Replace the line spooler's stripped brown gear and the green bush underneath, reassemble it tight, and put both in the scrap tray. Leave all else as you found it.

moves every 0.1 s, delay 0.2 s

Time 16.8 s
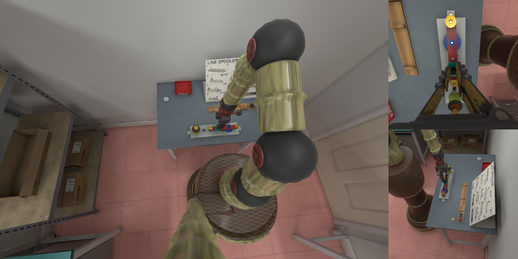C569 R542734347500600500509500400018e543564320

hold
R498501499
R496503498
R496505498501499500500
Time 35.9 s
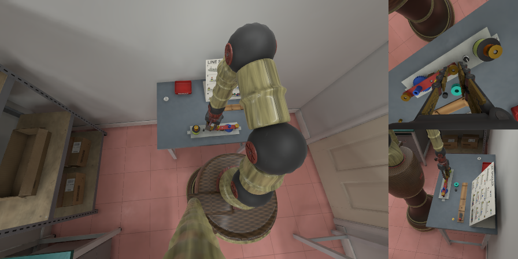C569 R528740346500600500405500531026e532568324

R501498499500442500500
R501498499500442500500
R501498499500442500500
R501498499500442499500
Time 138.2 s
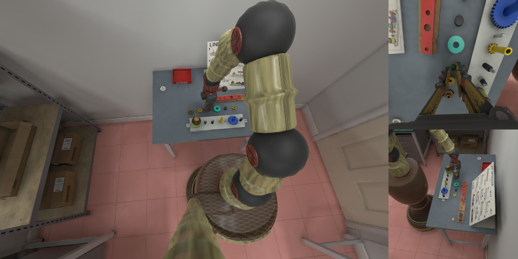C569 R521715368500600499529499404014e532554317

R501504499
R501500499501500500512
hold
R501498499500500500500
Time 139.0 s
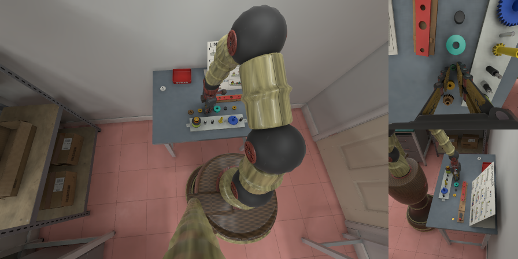C569 R521720368500600500529500404023e531558320

hold
R502492499
R504486499
R510480501
R518480501
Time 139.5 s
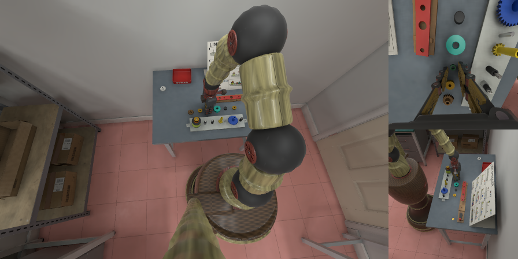C569 R521719368500600500529500404027e532557319

R527484503
R534491504
R542495506
R549495507
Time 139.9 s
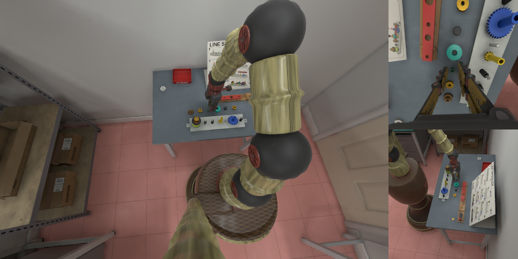C569 R528712369500600500529500404027e537552316

R552494506
R553494506
R553495506
R553495507
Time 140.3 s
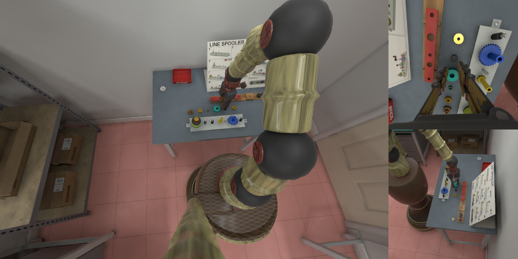C569 R548710371499600500530500404027e547552316

R553494507
R553494507
R552495506
R552495506
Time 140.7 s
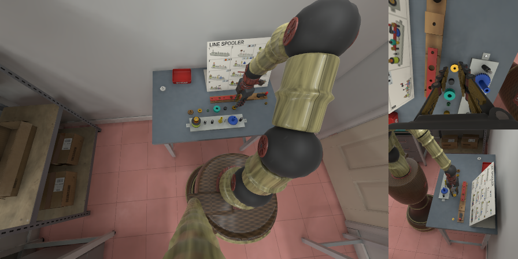C569 R570708375499600500529500404027e559553316

R552495507
R551494507
R547495506
R541496505
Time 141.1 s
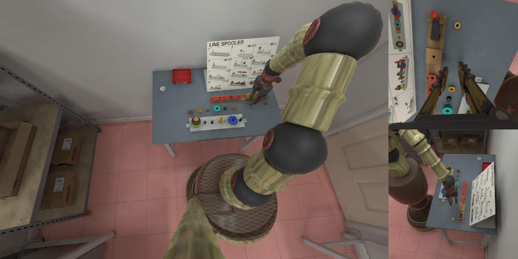C569 R592707378499600500529500404027e570555317

R534499504
R528503503
R519511502
R511516501
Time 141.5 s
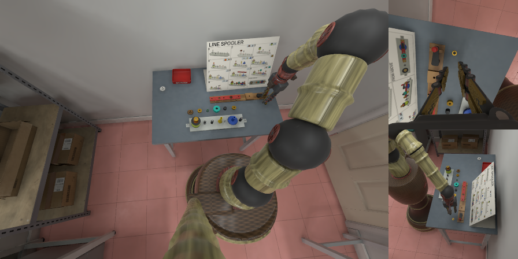C569 R611706380499600500529500404027e579558318

R504515500
R500510499
R499504499
hold
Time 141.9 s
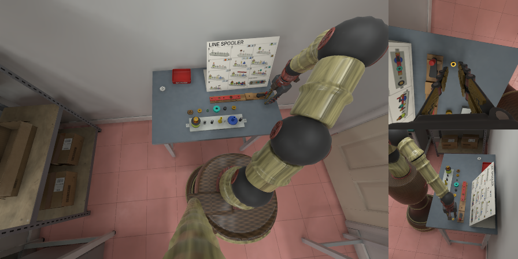C569 R616712381499600499529500404027e583564321

hold
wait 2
R498498499
hold
hold
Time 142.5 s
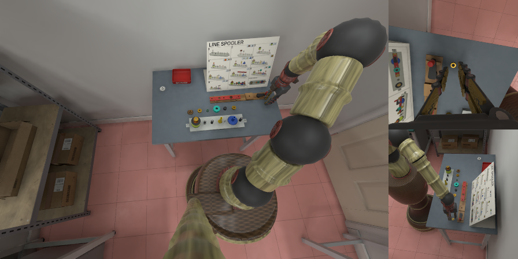C569 R617714381500600500529500404027e583564321

hold
R499499499
R498502499
R498504498
R499504498
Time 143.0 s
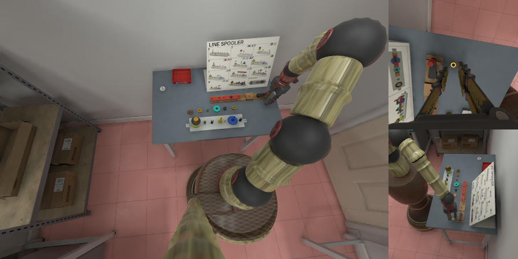C569 R616714381500600500529500404027e583564322

R499503499
R499504499
R499504499
R500504499
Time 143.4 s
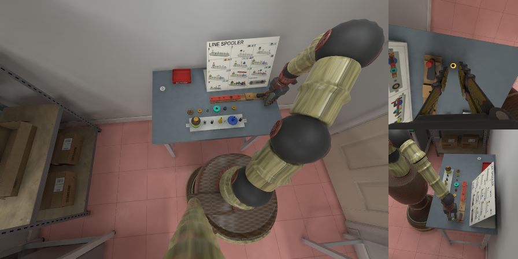C569 R616716381500600500529500404027e584566322

R500504500
R499504499
R499503499
R499501499
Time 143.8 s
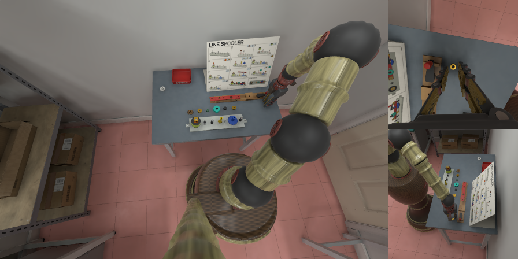C569 R616719381500600499529500404027e584567324

R499501499
R499501499
R499501499
R499498499
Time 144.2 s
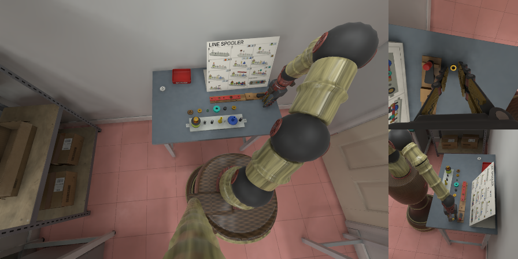C569 R616720381500600500529500404027e585568324

hold
hold
hold
hold
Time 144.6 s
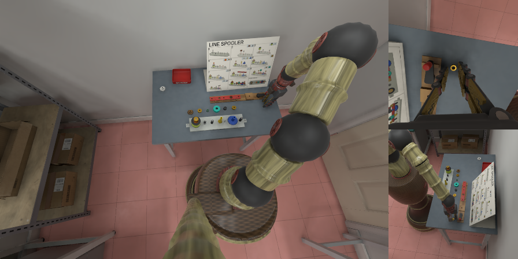C569 R616720381500600500529500404027e585568324

hold
hold
R499498499
hold
R499498499500500500482
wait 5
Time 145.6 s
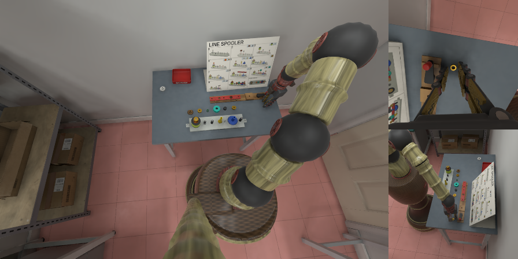C569 R616720381500600499529500404026e585568324

hold
hold
hold
hold
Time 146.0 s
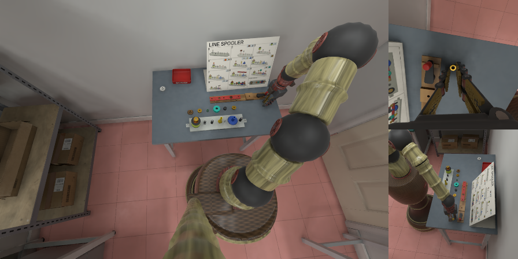C569 R616720381500600499529500404015e585568324

hold
hold
R499491499
R499483499
R499471499
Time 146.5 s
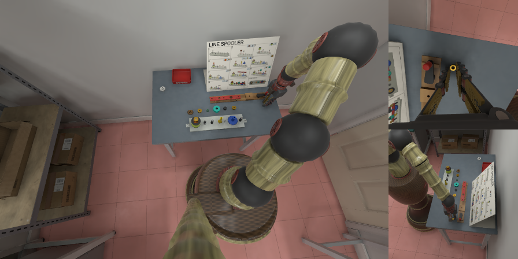C569 R616720381500600499529500404015e585568324

R499463499
R498461498
R495465497
R488473494
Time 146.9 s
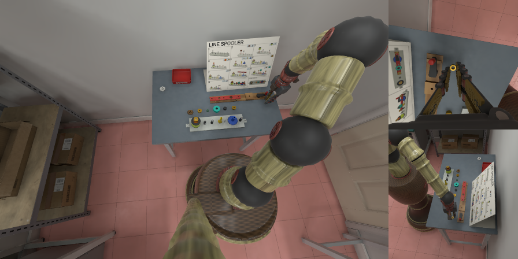C569 R616710381500600500529500404015e582562319

R480480490
R471489485
R464495482
R456499478
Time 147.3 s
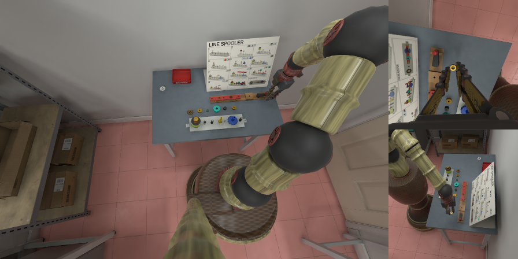C569 R611698378500600500529500404015e577554313

R452498476
R450498475
R450498475
R450498475
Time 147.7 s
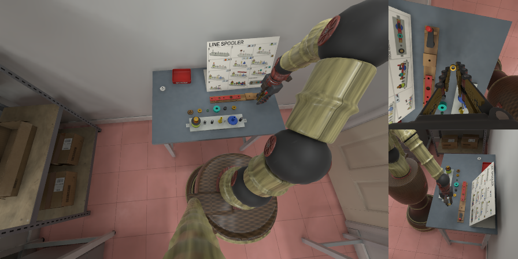C569 R594697370500600500529500404015e568548307

R450499475
R451499475
R452498476
R456498478
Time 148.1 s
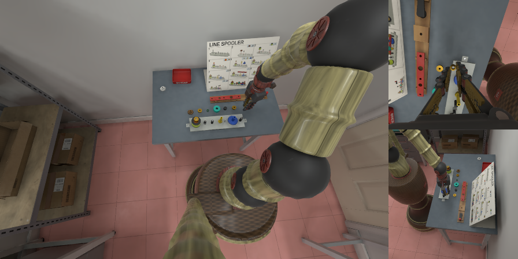C569 R572697360501600500529500404015e557543301

R462500481
R468504484
R475510487
R484517491
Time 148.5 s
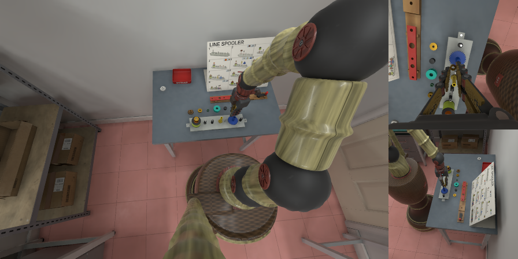C569 R554697351501600500529500404015e549540295

R493521495
R498517499
R500511499
R501504499
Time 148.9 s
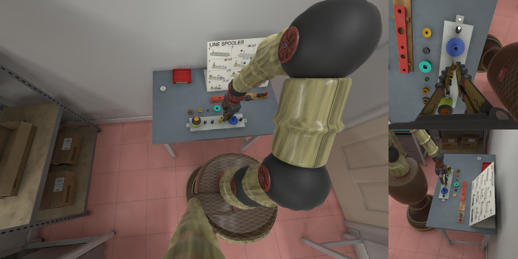C569 R546704347500600499529499404015e546543299

hold
hold
hold
hold
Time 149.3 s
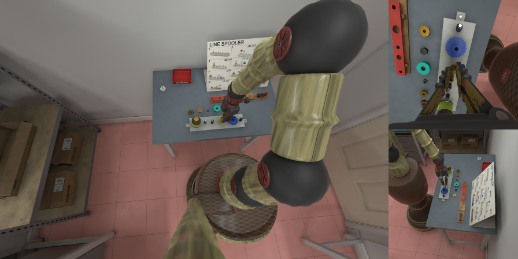C569 R546708347500600500529500404015e546544301

hold
R501499499
R502499499
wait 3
R501500499
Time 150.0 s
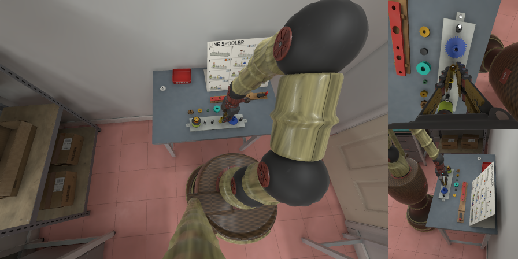C569 R546708347500600500529500404015e546545301

R501502500
R501502500
R501502499
R501501499
R501501499
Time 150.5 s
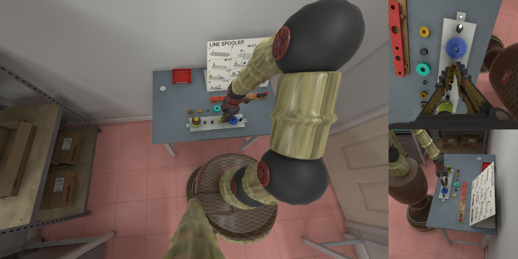C569 R546709347500600499529500404015e546545302

R501501499
R501502499
hold
hold
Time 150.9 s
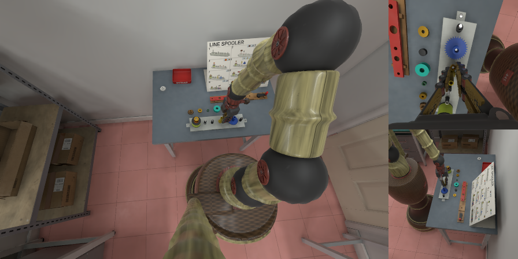C569 R546710347500600499529500404015e546546303

hold
R501500499
R501503499
R501504499
R501504500
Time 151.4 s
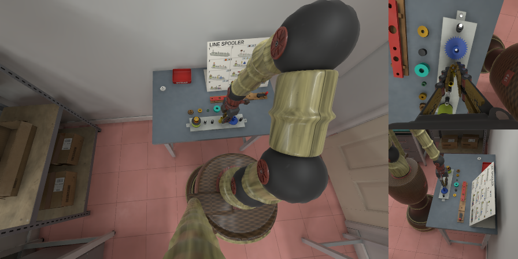C569 R546711347500600500529500404015e546546304

R501504499
R501503499
R501502499
R501501499
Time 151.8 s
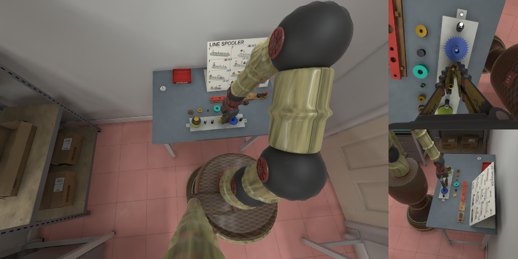C569 R546713347500600500529500404015e546548306

R501502499
R501503499
R501504499
R501505499
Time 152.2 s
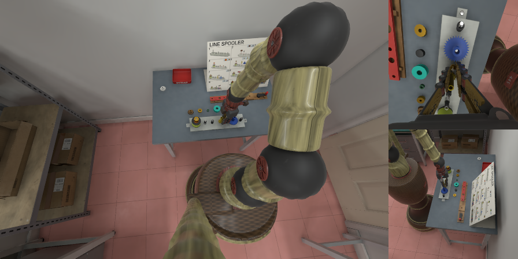C569 R546715347500600499529500404015e546549307

R501504499
R501502499
R501500499
hold
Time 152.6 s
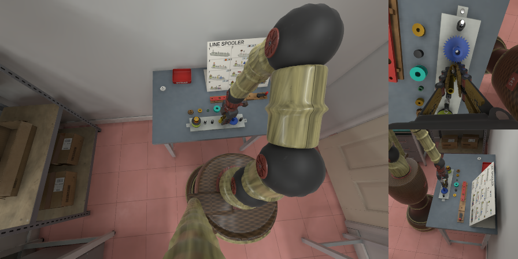C569 R546717347500600499529500404015e546550309

hold
R501499499500500500510
hold
hold
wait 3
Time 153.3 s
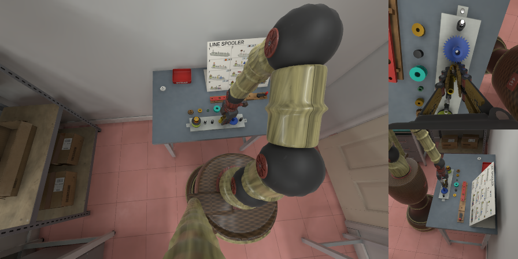C569 R546717347500600500529500404015e546551309

hold
hold
R500496499
R500489499
R501479499500500500505
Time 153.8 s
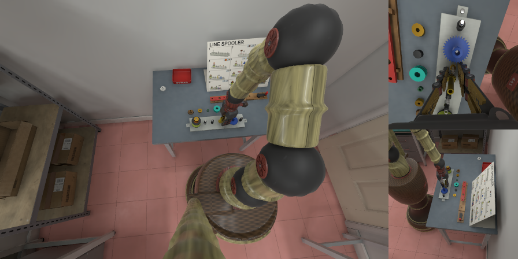C569 R546717347500600499529500404025e546551309

R501469499
R499465500
R497466502
R491473506500501500500
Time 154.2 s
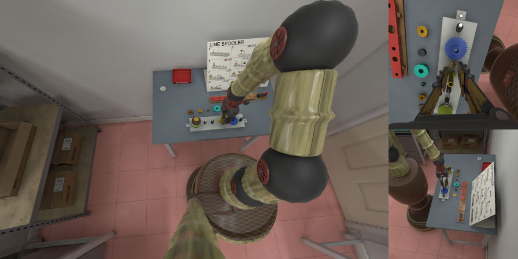C569 R546709347500600500529500404025e546545302

R483481511
R475489516
R467495520499501501500
R461498523499502501500
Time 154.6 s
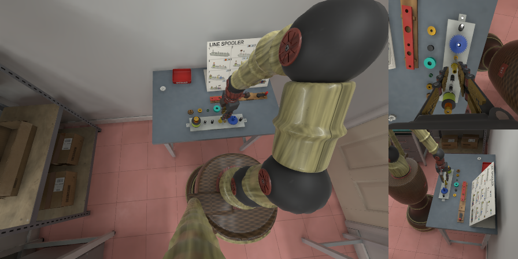C569 R542698350500600500529500404026e544540295

R458499525
R456499527501502501500
R455499527501502501500
R454499527
